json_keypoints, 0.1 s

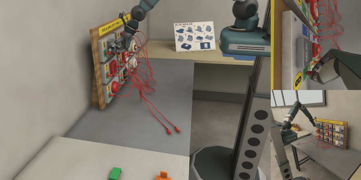R 676 290 1134, 67 62 -42, -12 -47 -88, 0, tips 13 37 124, 16 59 126, 7 45 63. Base. Camera 155 1236 1442, 34 -83 -45, -93 -36 -4
{"arm": {"points": [596.3, 215.8, 1184.3, 677.3, 294.8, 1143.0, 675.0, 285.4, 1125.5], "thumb": [13.1, 37.0, 124.4], "index": [15.6, 58.8, 126.1], "middle": [6.7, 44.9, 62.5]}, "base": [0.0, 0.0, 0.000]}

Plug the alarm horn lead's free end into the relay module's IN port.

{"arm": {"points": [599.3, 212.8, 1177.0, 679.7, 295.3, 1141.8, 679.0, 285.9, 1124.1], "thumb": [16.5, 51.8, 119.5], "index": [18.5, 42.5, 120.3], "middle": [6.7, 44.8, 62.3]}}
